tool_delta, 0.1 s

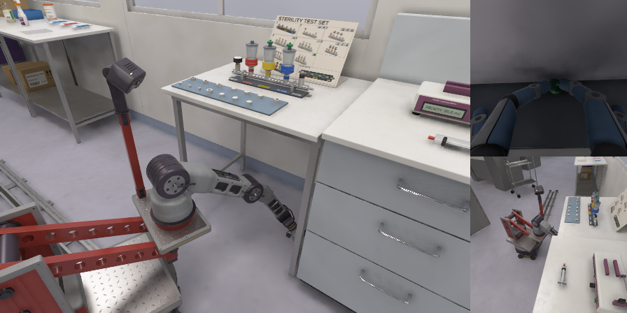R 425 1283 1011, 63 61 -48, 61 -1 79, 11, tips 18 -4 144, 18 24 149, -18 102 129, -18 -102 129. Base. Camera 1316, 0 55 83, 100 0 0

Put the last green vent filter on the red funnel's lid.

R501499498500500500489t499509496i500487497m500500499r500500499 B500500500
